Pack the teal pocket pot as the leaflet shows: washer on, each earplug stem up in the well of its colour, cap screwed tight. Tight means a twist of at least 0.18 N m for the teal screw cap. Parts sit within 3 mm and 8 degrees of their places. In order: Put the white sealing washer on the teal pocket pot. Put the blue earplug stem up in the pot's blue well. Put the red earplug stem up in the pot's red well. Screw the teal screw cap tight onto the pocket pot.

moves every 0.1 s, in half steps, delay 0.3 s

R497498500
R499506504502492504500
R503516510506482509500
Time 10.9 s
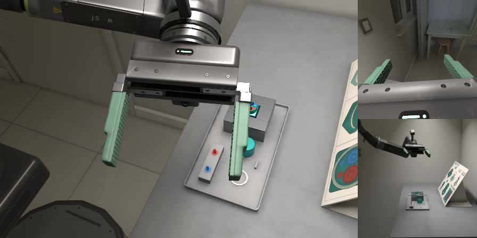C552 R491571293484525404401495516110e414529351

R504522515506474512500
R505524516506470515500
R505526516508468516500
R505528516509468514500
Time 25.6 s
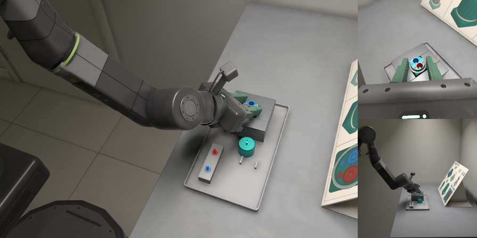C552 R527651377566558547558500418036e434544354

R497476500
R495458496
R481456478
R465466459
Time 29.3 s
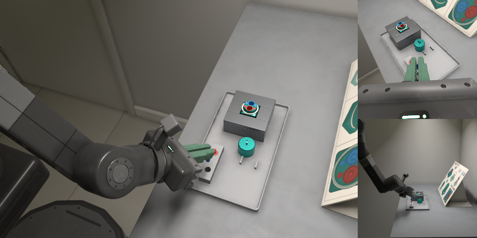C552 R502643345566558547558500418004e417533334

R559496581
R558496580
R556498579
R543506562
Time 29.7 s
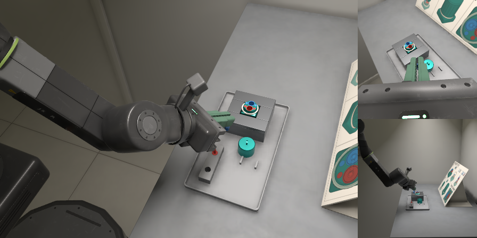C552 R512638358566559547558500418004e420533343

R522518534
R506520512
R500510503
hold
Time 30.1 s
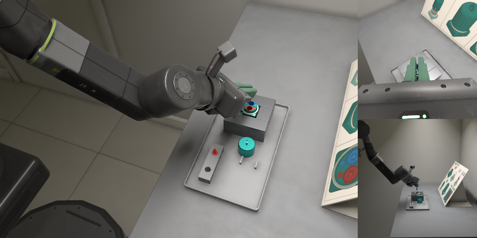C552 R526639377566559547558500418004e426537352

R498498499
hold
R498498499500502500500
hold
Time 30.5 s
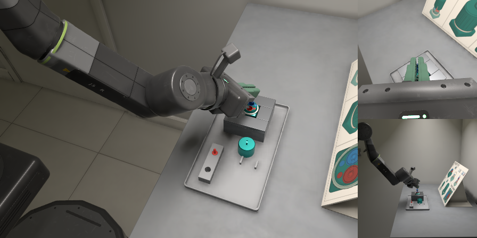C552 R527642379566558547558500418004e428539354

hold
R497506500
R497512500
R497514500
R497514500
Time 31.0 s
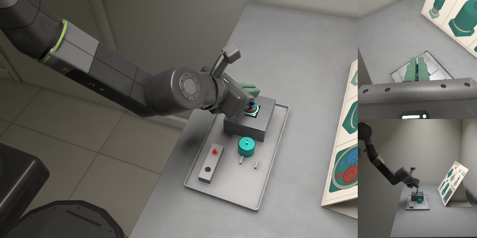C552 R528642379567558546557500418004e428539354

R497514500
R497512500
R498506499
hold
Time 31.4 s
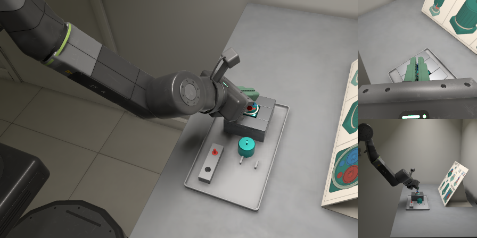C552 R527645379567558546557500418004e430541354

hold
R497500500500500500514
hold
hold
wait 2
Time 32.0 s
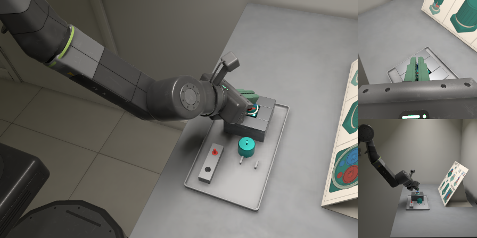C552 R527646379567558547557500418004e431542355

hold
R497490498
R494474495
R480472480
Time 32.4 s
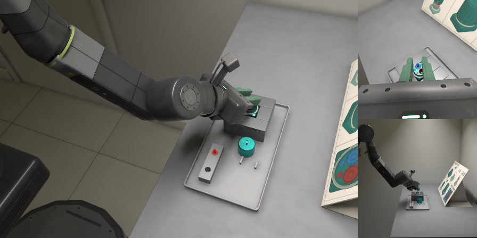C552 R527647379567558547557500418018e431542355

R459486457
R445500439
R440508433
R438516432
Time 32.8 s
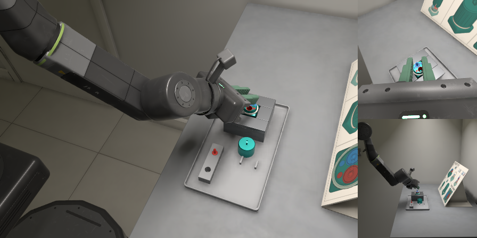C552 R526643377567558546557500418018e428539353

R440524433
R452536447
R469548467
R484548485
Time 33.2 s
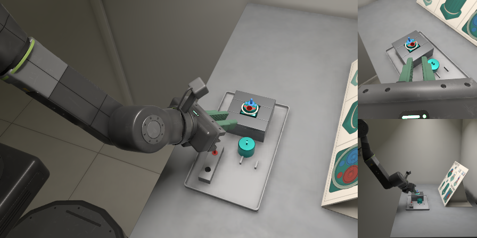C552 R511645360567558547557500418018e424536345

R491536496
R496520499
hold
hold
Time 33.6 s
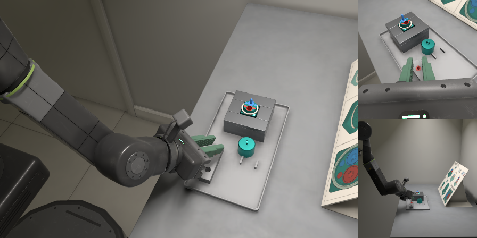C552 R505655354567558547557500418018e427539340

R499500502
hold
R500498500500500500482
hold
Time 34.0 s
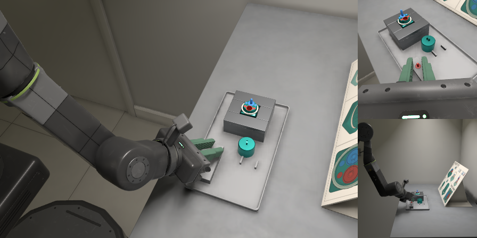C552 R505657354567558547557500418018e429541340

hold
hold
hold
hold
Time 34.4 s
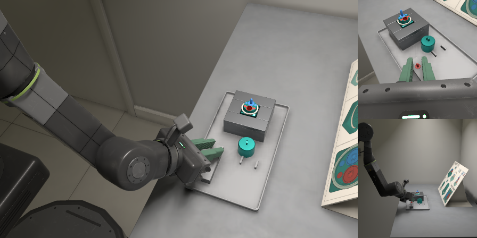C552 R505657354567558547557500418018e429541340

R499490502
R499474502
R497452500
R497428500
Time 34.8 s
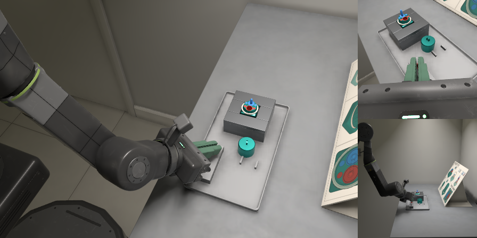C552 R505657354567558547557500418004e429541340

R510422513
R529430534
R549452554
R562474568501498498500
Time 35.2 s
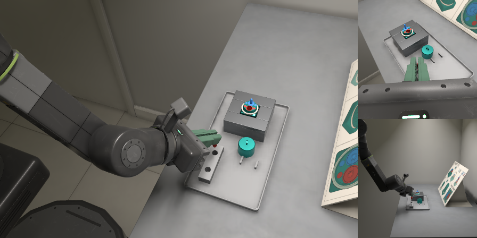C552 R506644354567558546557500418004e422535340

R565494570
R560504567
R545516551
R521528526
